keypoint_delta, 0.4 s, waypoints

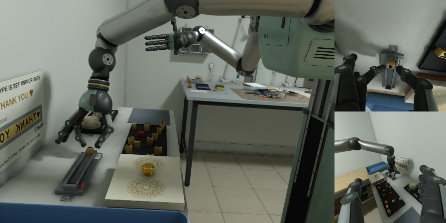R -11 28 1111, -45 7 -89, -88 12 45, 126, tips 0 -75 145, 23 74 147, 0 74 147, -23 74 147. L -196 302 702, -6 95 -32, 100 7 2, 22, tips 0 22 145, 23 -80 144, 0 -18 146, -23 -80 144. Base. Camera 1152, 2 27 96, 100 -7 0

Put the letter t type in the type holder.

R501500500 L520480530504500500496500500t500501500i500479485m500498500r500479485 B500500500
